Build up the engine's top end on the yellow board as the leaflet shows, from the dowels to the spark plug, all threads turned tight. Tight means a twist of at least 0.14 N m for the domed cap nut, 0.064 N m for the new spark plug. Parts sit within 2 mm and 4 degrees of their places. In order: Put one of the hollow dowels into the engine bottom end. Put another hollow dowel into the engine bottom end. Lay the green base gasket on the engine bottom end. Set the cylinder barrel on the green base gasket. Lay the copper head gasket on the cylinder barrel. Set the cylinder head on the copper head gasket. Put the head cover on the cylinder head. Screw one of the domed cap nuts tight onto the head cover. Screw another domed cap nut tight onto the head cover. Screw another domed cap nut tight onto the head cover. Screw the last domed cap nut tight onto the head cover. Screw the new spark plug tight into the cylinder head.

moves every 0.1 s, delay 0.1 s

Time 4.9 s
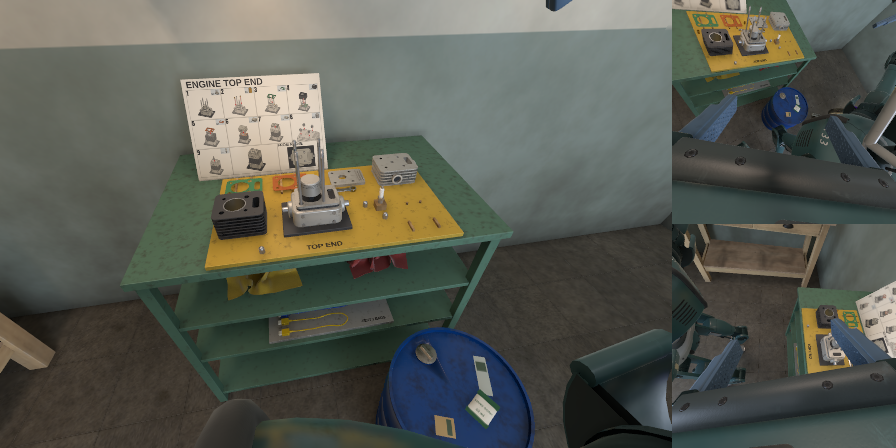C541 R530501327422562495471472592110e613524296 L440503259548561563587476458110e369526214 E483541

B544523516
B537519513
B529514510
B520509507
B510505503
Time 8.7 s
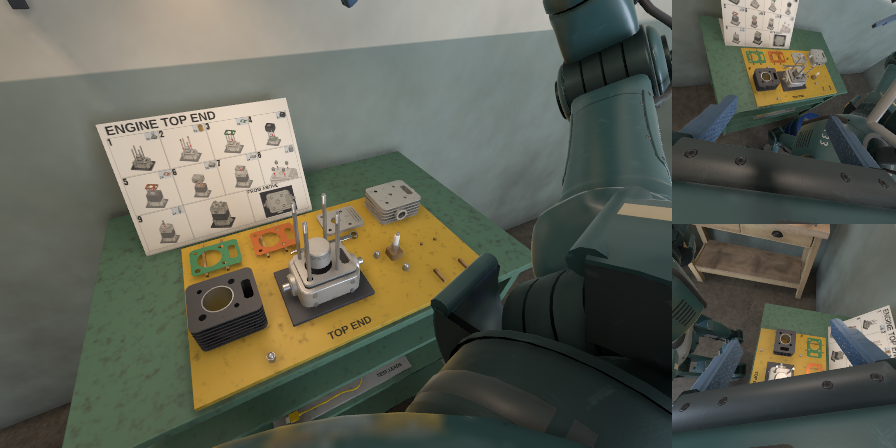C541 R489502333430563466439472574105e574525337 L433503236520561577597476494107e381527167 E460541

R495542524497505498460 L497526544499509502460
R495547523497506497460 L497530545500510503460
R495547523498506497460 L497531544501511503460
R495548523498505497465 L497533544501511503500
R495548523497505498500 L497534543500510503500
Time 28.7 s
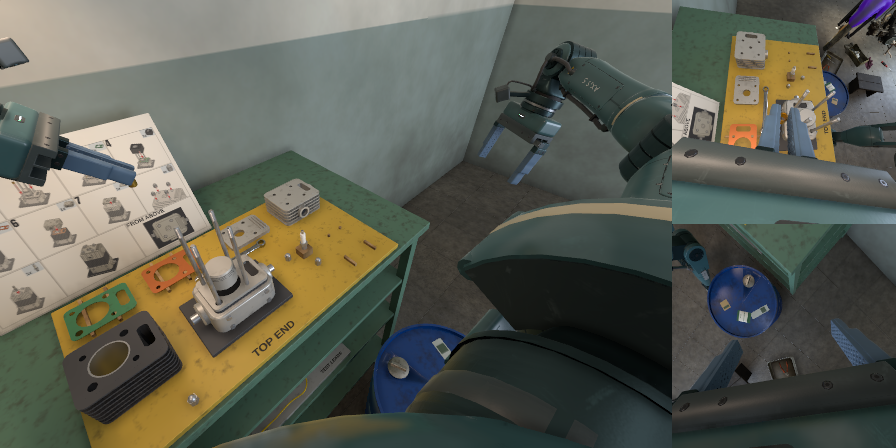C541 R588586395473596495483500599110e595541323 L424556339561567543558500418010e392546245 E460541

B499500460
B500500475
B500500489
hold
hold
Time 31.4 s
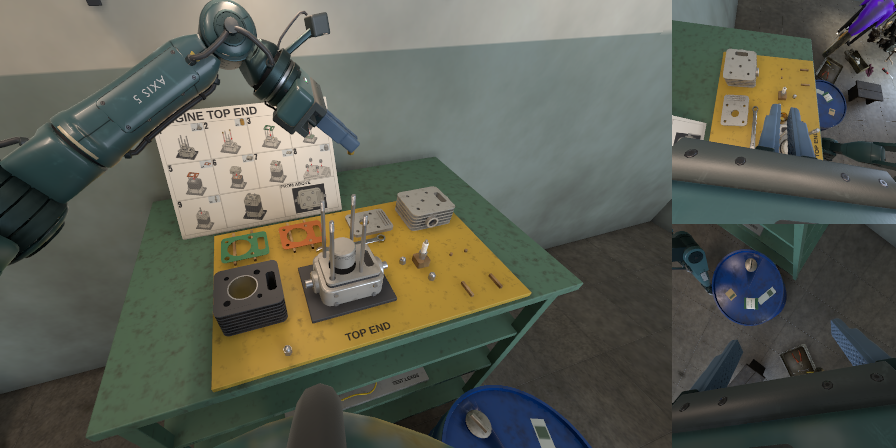C541 R670586307475596512546500589110e633541245 L504553357573567513517500402010e413546304 E497541

L494506478499481500500
L493507478499481500500
L493508479499481500500
L493510480500481500500
L493513481500481500500
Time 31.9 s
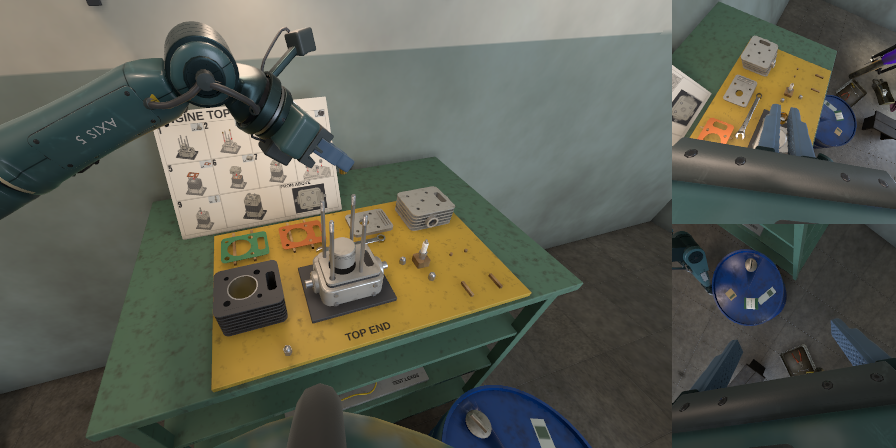C541 R670586307475596512546500589110e633541245 L500556346564567537550500414010e401545298 E497541

L493515482500480500500
L494517485499480500500
L495518488499482500500
L496516492499486500500
L497512495500489499500
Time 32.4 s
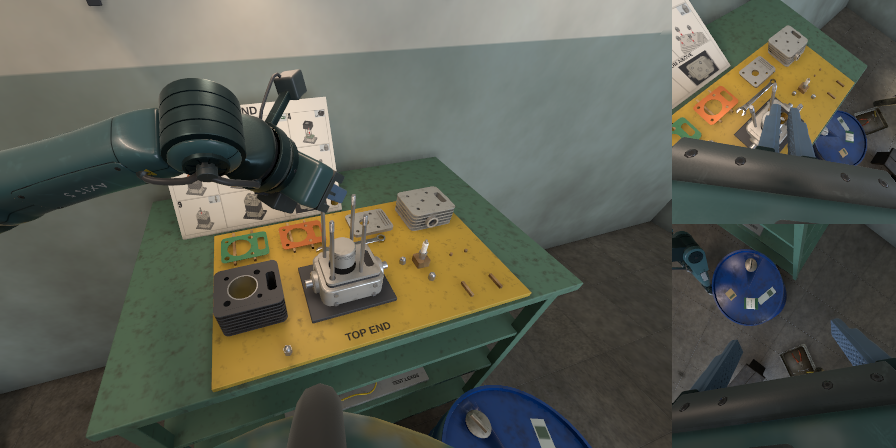C541 R670586307475596512546500589110e633541245 L497565337546567558578500438010e400546297 E497541

hold
L499502499500498500500
hold
L500500500
hold
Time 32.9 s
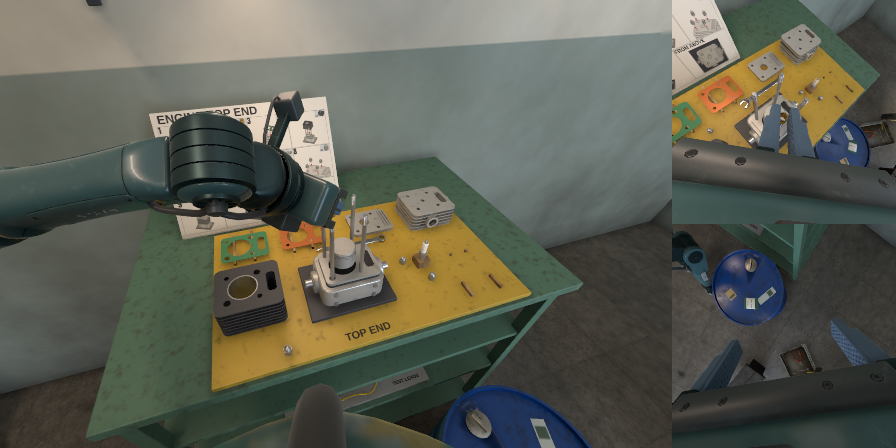C541 R670586307476596512546500589110e633541245 L496567336542567561583499444010e401547297 E497541

L500504500
L500507500499501501500
L499508500
L500506500500500501500
L500506500
L500506500
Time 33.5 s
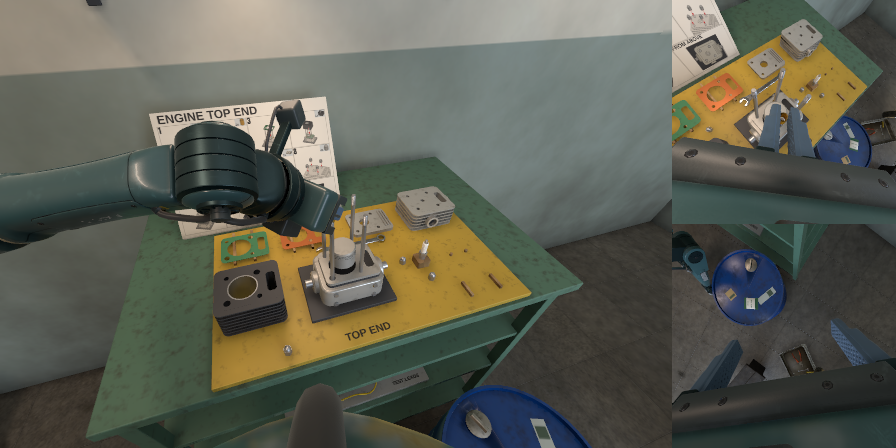C541 R670586307476596512546500589110e633541245 L496570336542568561582500443010e401548297 E497541

hold
hold
hold
L500511500
L500522500
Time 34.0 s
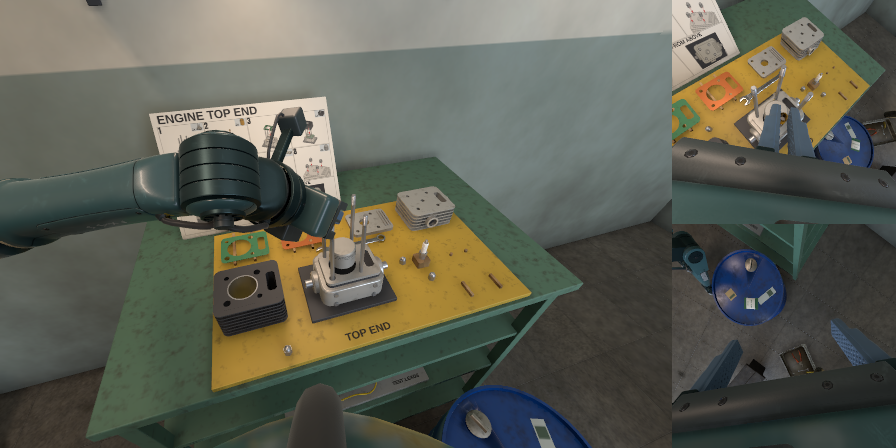C541 R670586307476596512546500589110e633541245 L496571336541568561583500444010e400549297 E497541

L500529500
L500531500
L500533500e498516495
L500533500e498515495
L500533500
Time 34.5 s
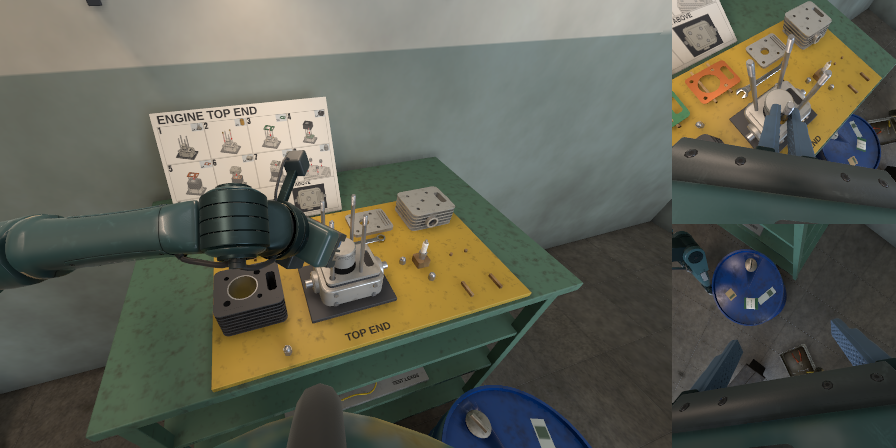C541 R670586307475596512546500589110e633541245 L496586336541568561583500444010e400557295 E497541

L500532500
L500528500
L500524500
L500518500
L500513500
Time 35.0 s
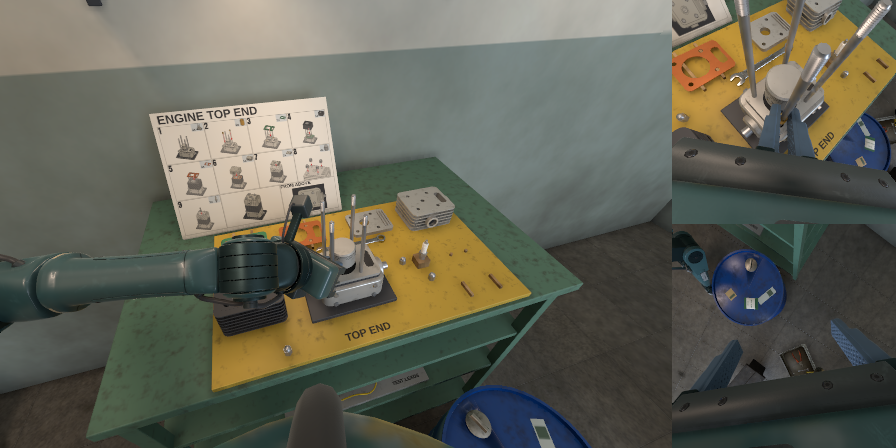C541 R670586307476596512546500589110e633541245 L496601336541568561583500444010e400566292 E497541

L500509500
L500508500
L500505500
L500502500500500500511
hold
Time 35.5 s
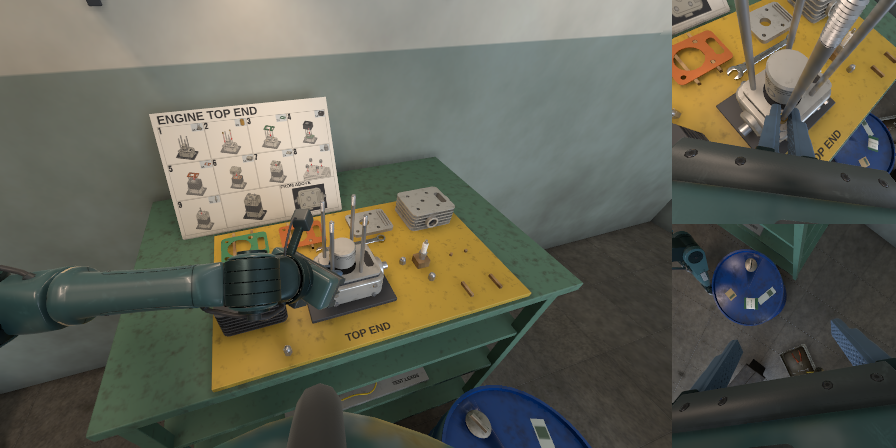C541 R670586307476596512546500589110e633541245 L496606336541568561583500444010e400569291 E497541

hold
hold
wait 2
L494491492e493492499
L488482485500501500540
L479478486500503500540
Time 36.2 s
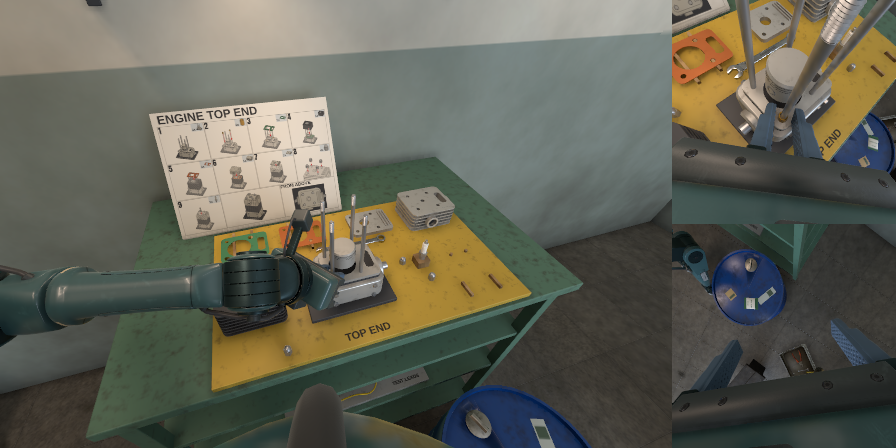C541 R670586307475596512546500589110e633541245 L495605334541568561583500444021e399568291 E497541

L471479494500506500540
L463486508499510501540
L459493520499512501540
L458498527499513500540
L458501529499513500536
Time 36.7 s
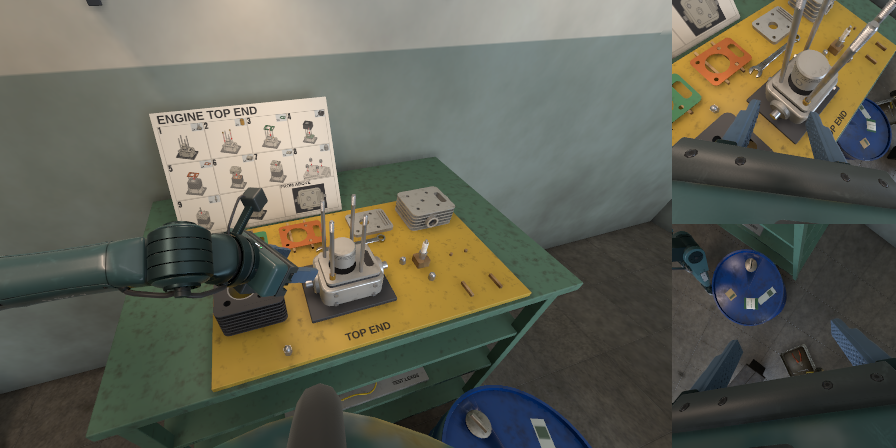C541 R670586307475596512546500589110e633541245 L479597335548569554574501433062e382557280 E497541

L458503531499513501500
L459504531500513501500
L460507531500513501500
L461509531500513500500
L462512530499514500500
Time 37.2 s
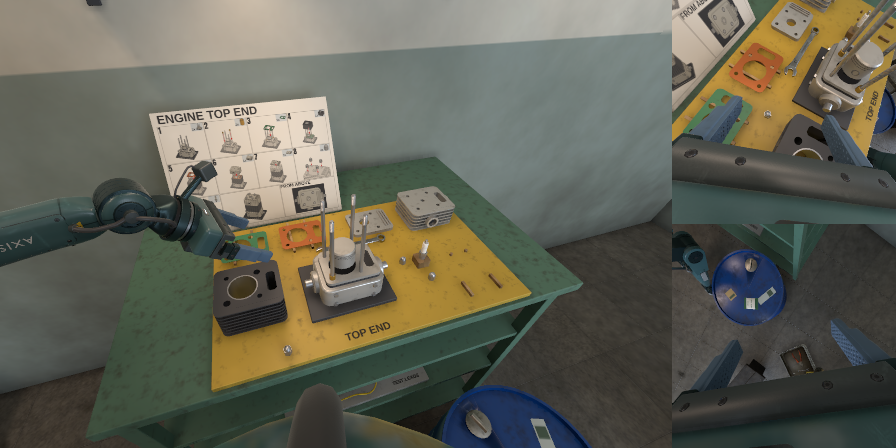C541 R670586307475596512546500589110e633541245 L457598351559570541557500418098e376551272 E497541

L464515530500514501500
L467521527500513501500
L471525523500512501500
L480524516500509501500
L489520509501506501500
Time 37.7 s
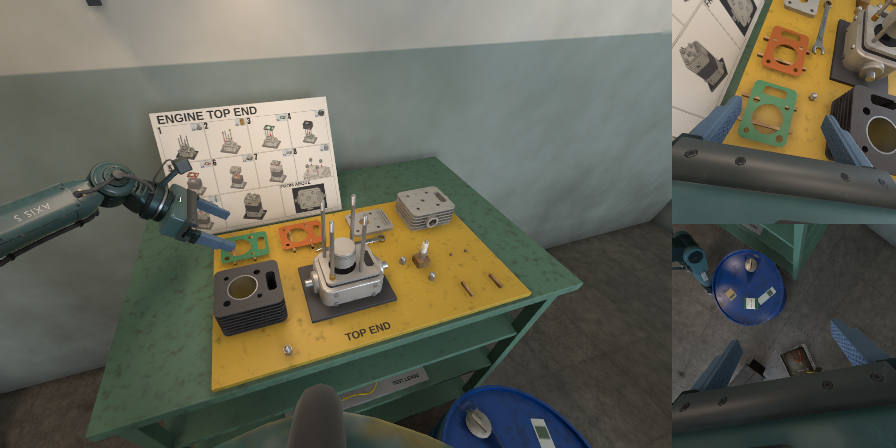C541 R670586307476596512546500589110e633541245 L438607365567570525536499407098e383558280 E497541

L495513503
L498504501500501500500
hold
hold
L500509501500500501500
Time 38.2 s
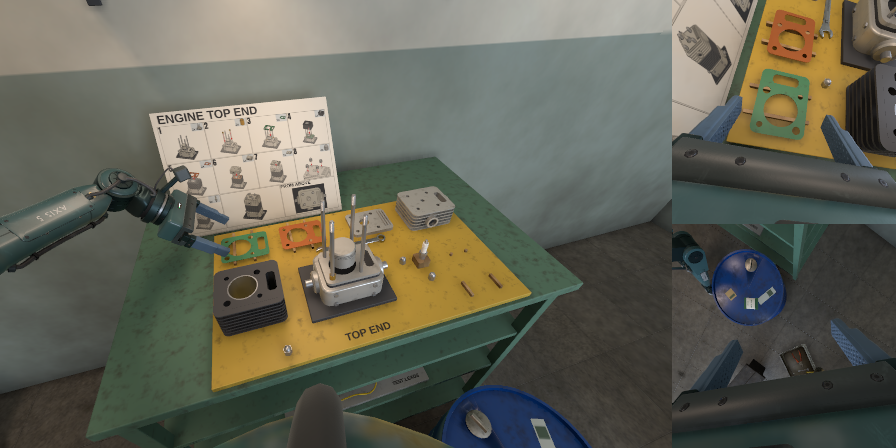C541 R670586307476596512546500589110e633541245 L435613367568570521530500405098e387561283 E497541

L500517500
L501519500
L500515500
L500512500
L500510500
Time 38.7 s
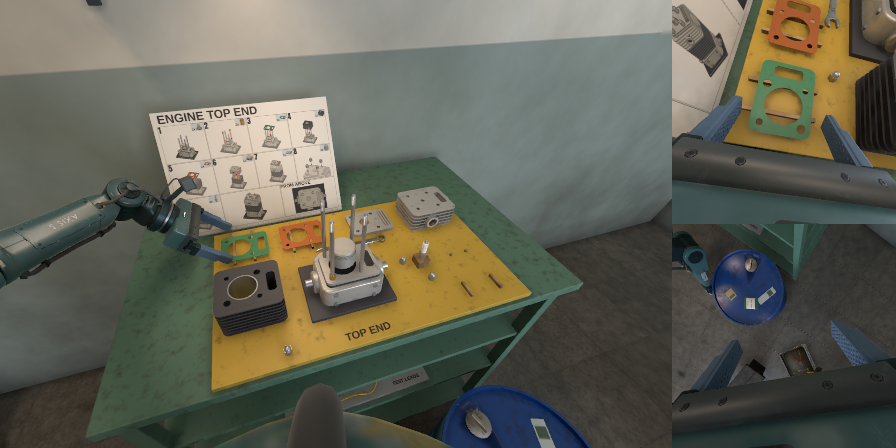C541 R670586307476596512546500589110e633541245 L435619367567571521530500405098e388564284 E497541

L500505500
L500502500
hold
hold
L500500500501500500473
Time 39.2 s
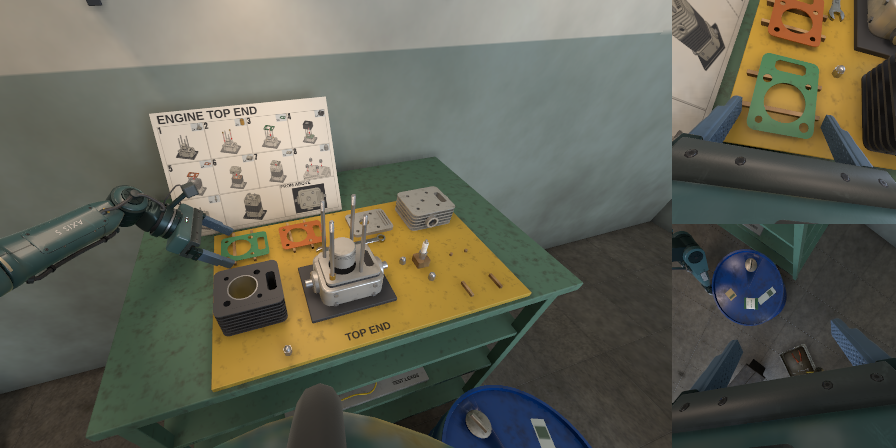C541 R670586307476596512546500589110e633541245 L436622367567571521530500405098e389565284 E497541

hold
hold
hold
hold
hold
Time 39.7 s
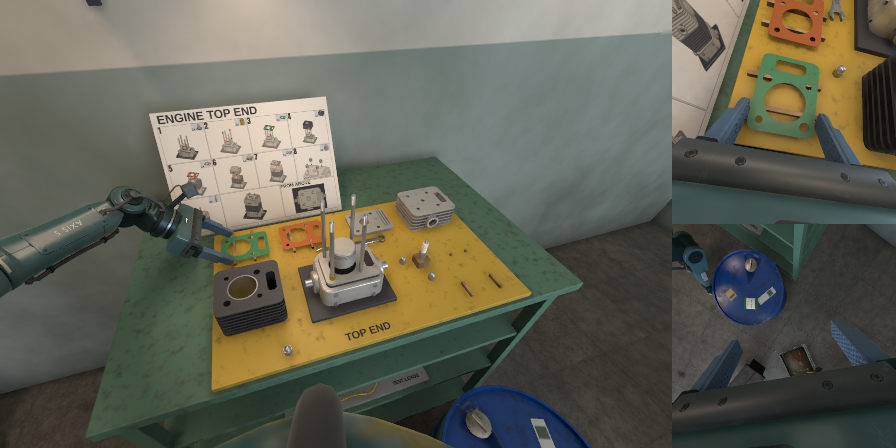C541 R670586307476596512546500589110e633541245 L436622367567571522530501405080e389565283 E497541

L500499500
L500492500
L500484500
L501473500
L502464499e491480499
L505456498
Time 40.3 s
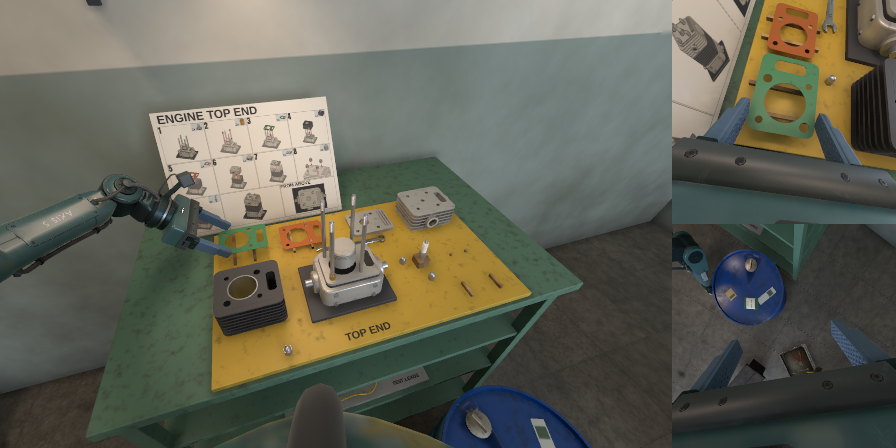C541 R670586307476596512546500589110e633541245 L436614367567571522530501405080e387563283 E497541

L508451496
L512450495499500500500
L516451493
L522453491
L526455489
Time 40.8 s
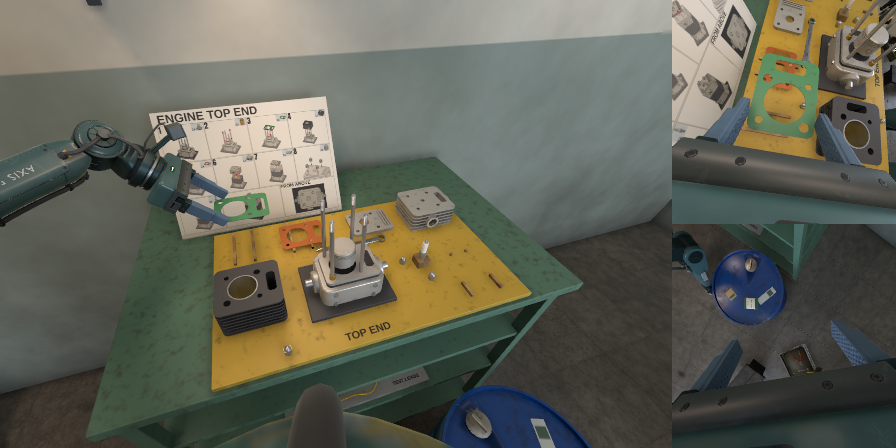C541 R670586307476596512546500589110e633541245 L444586364567571522531500405080e382549282 E497541

L530460487
L535465485
L539470484
L542475483
L545481481e507486507
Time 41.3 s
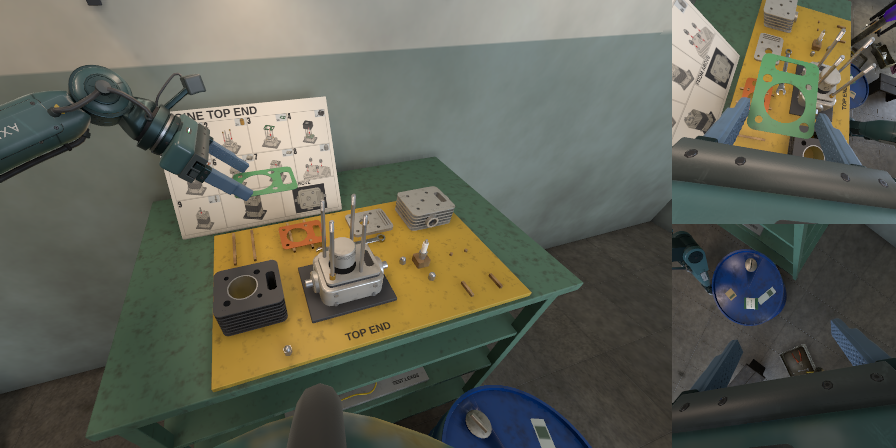C541 R670586307476596512546500589110e633541245 L460569357567571522531500405080e383543283 E497541

L546486480
L547492480
L547497480
L545504481
L541510482
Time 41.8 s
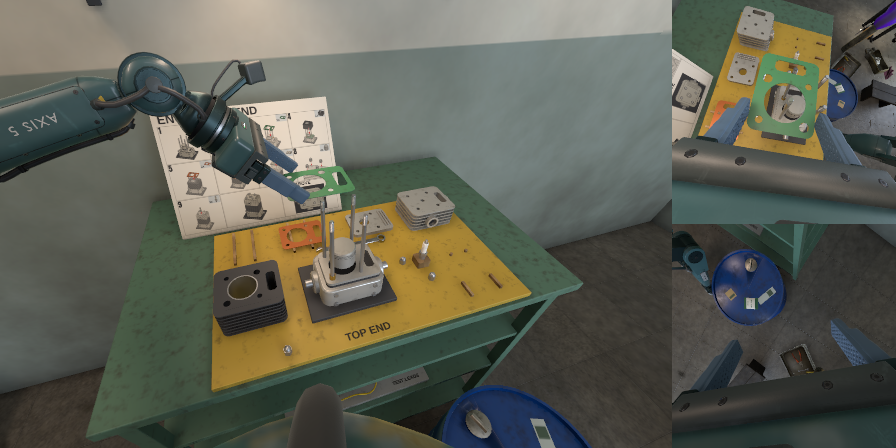C541 R670586307476596512546500589110e633541245 L485565347567571521531500405080e389537289 E497541

L530514487
L518514492
L507509496
L502503499
hold
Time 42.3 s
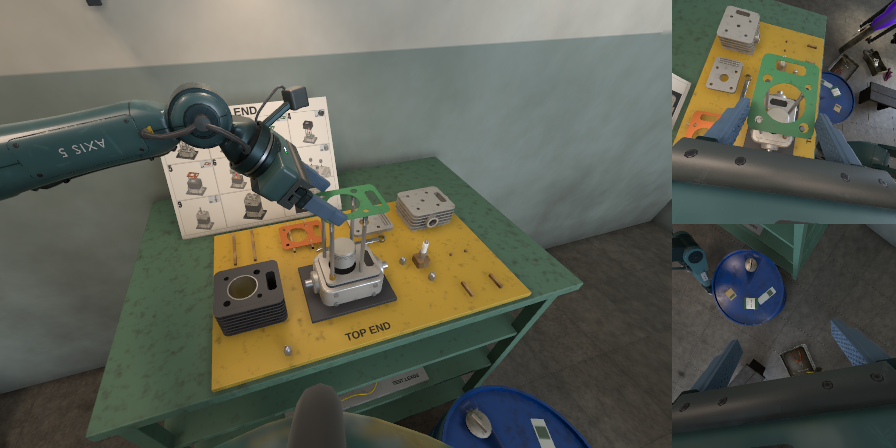C541 R670586307476596512546500589110e633541245 L496570342567571521530500405080e395538294 E497541

hold
L500502500501500500500
L500505500
L499506499
L499505500
L500505500
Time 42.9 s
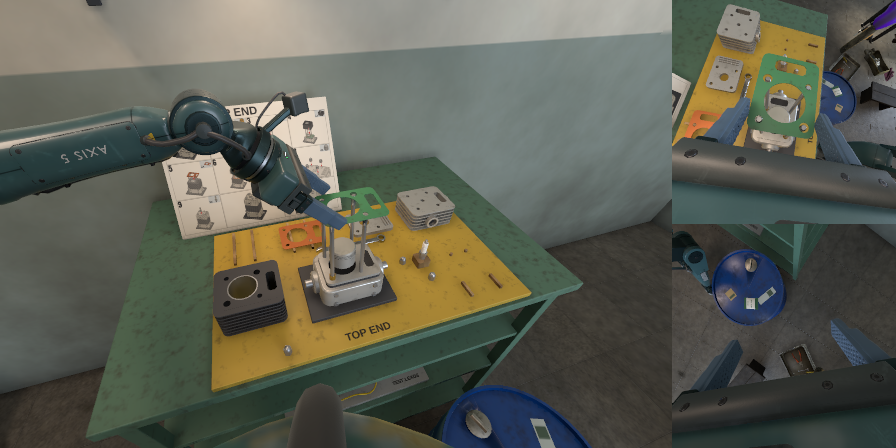C541 R670586307476596512546500589110e633541245 L496572342567571522531500405080e395538293 E497541

L500505500
hold
hold
hold
L500511500
L500522500
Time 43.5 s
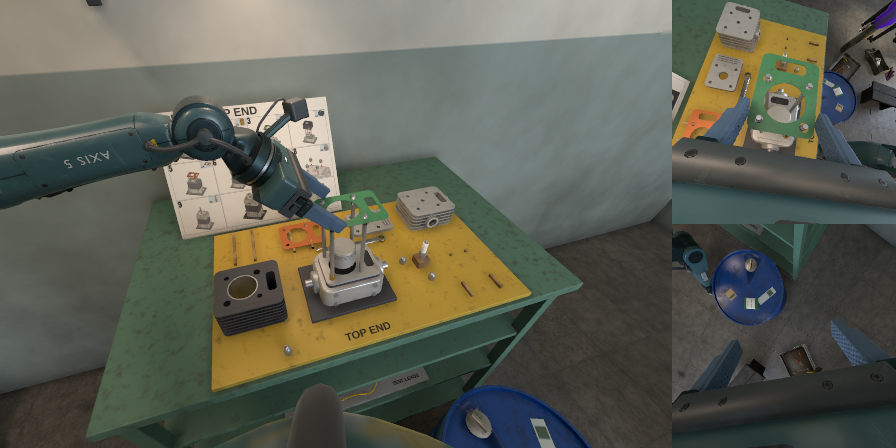C541 R670586307476596512546500589110e633541245 L496574342567571522530501405080e394539293 E497541

L500529500e500510500
L500529500
L500530500
L500531500
L500530500
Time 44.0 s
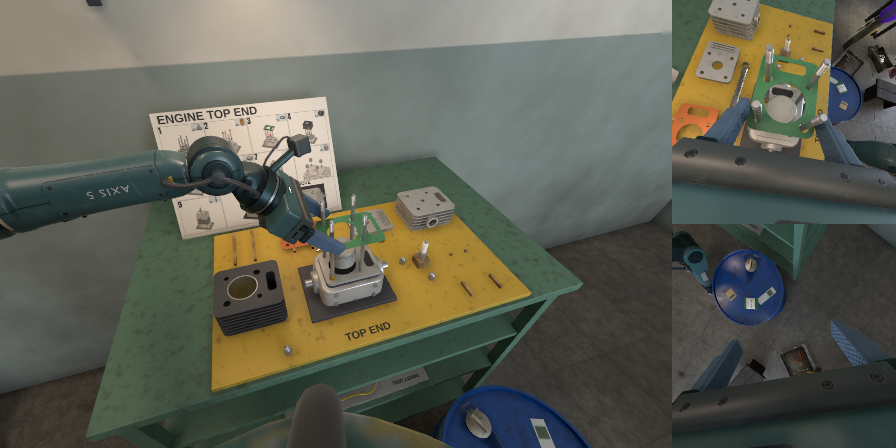C541 R670586307475596512546500589110e633541245 L496587342567571522531500405080e394545293 E497541

L500530500
L500526500
L500520500
L500515500
L500511500
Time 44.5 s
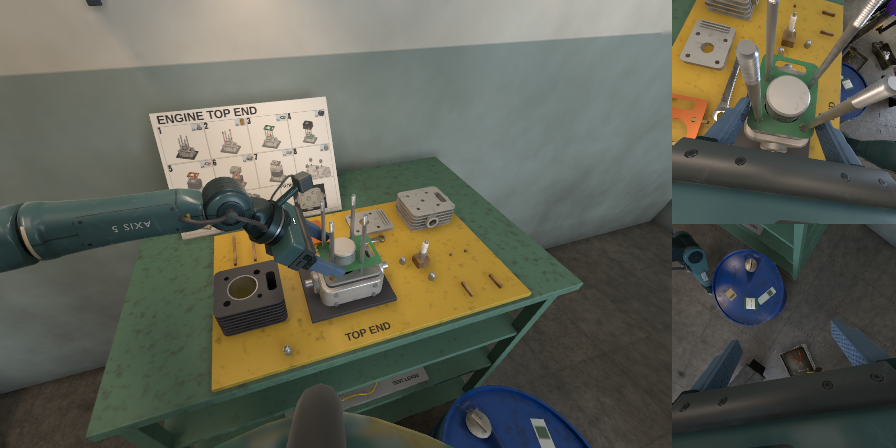C541 R670586307476596512546500589110e633541245 L496602342567571522531500405080e396553293 E497541

L500508500
L500507500
L500505500
L500502500500500500517
hold
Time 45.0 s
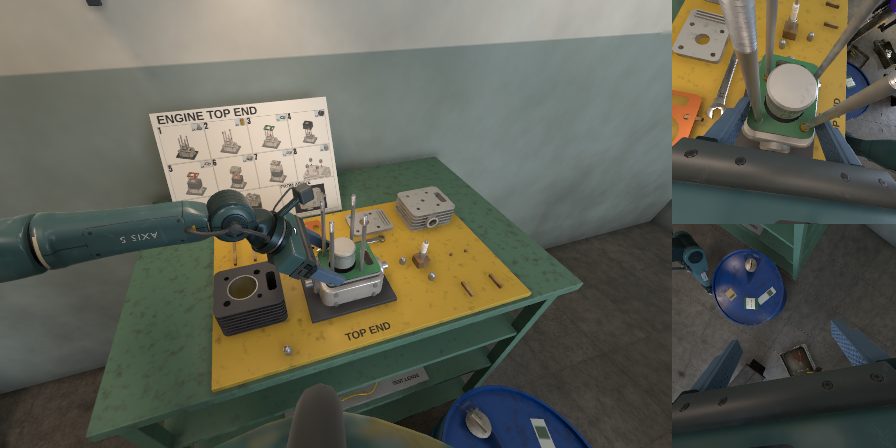C541 R670586307476596512546500589110e633541245 L496606342567571522531501405080e396554293 E497541

hold
hold
hold
hold
L492491498
L483483495500500500512
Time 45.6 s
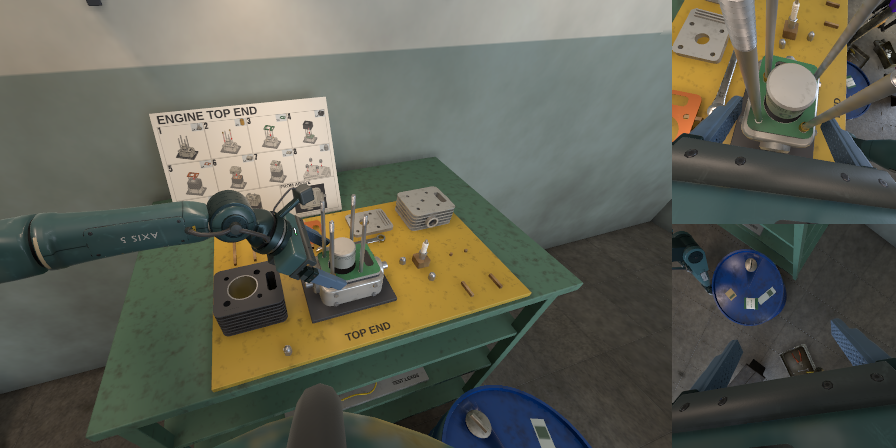C541 R670586307476596512546500589110e633541245 L496606342567571522531501405097e396554293 E497541

L474477493
L469478490e476484481
L462481489499500501500e471486474
L456487487499500502500
L453494486499500502500
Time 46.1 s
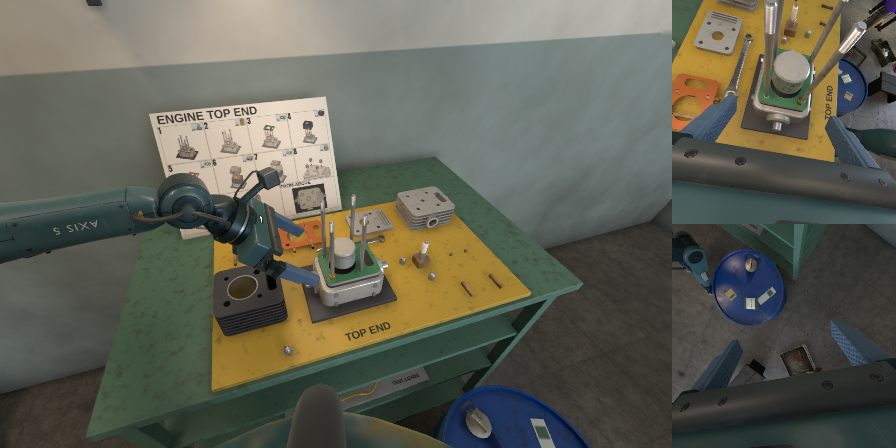C541 R670586307475596512546500589110e633541245 L482596338567571522531501405109e384548284 E497541

L452499486499500502500
L455507487
L461512489499500501500
L472516492499500501500
L484516496499500501500
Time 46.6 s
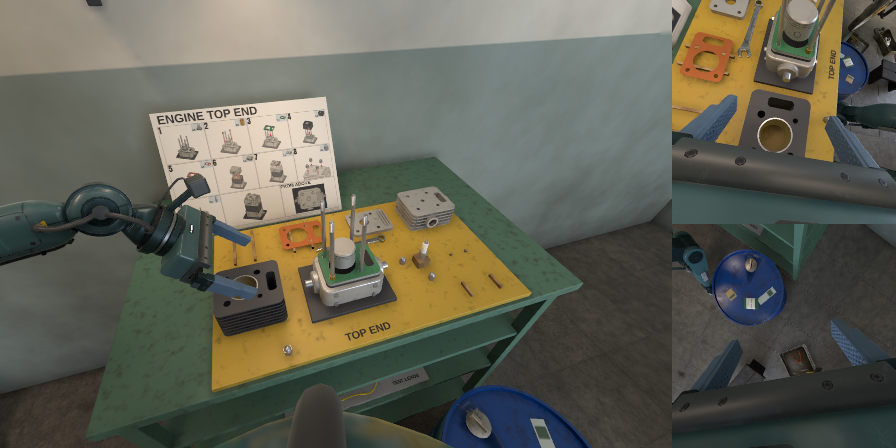C541 R670586307475596512546500589110e633541245 L459597331565573521531500405109e372548266 E497541

L494511498
hold
L500500500
hold
L500501500
L500509500500500501500
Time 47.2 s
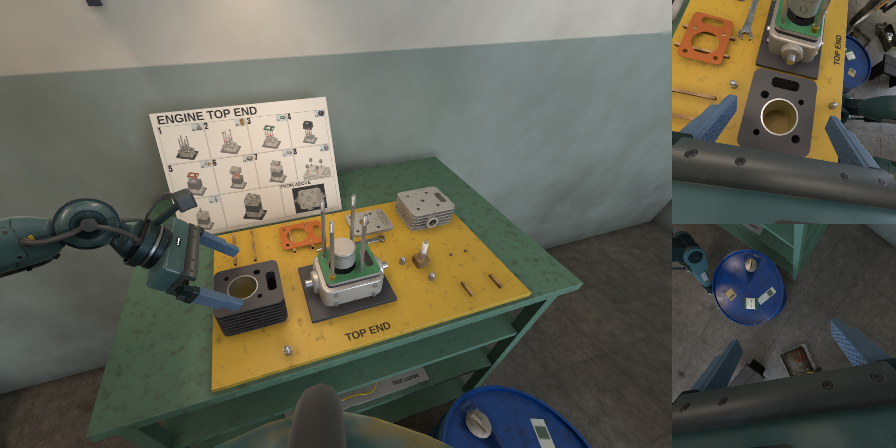C541 R670586307476596512546500589110e633541245 L454601329564574521531500405109e370549263 E497541

L500519500
L500525500
L500526501
L500525500e503507504
L500523500e503503505
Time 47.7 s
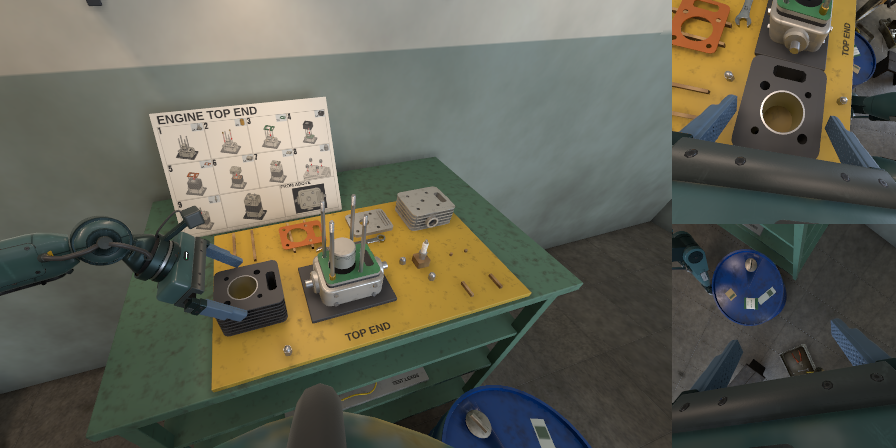C541 R670586307476596512546500589110e633541245 L454610329563575521531500405109e371552264 E497541

L499517500e502503503
L500512500
L500507500
hold
hold
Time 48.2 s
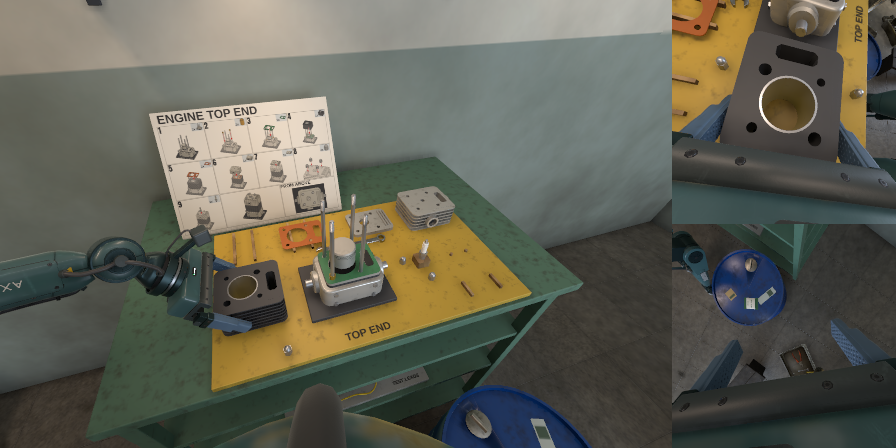C541 R670586307476596512546500589110e633541245 L454619329563575521531500405109e372554265 E497541

hold
L500500500500500500482
hold
hold
hold
L500496499
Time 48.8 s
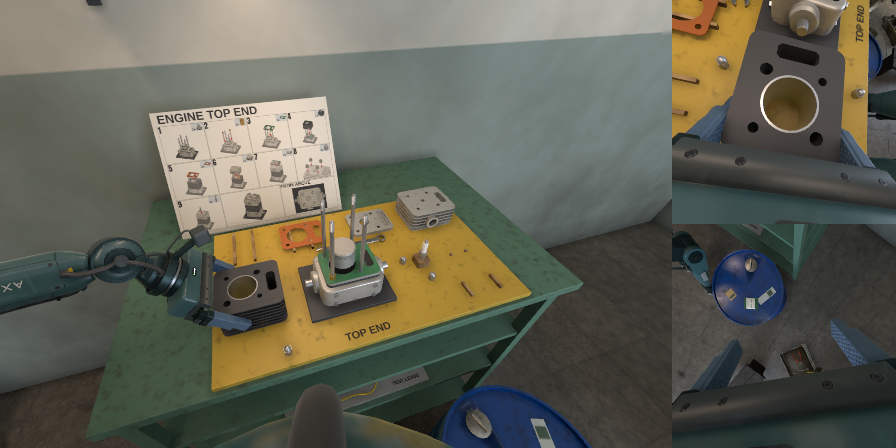C541 R670586307476596512546500589110e633541245 L454619330563575521531500405102e372554265 E497541

L500489499
L501477500
L502462502
L504452502
L504445502
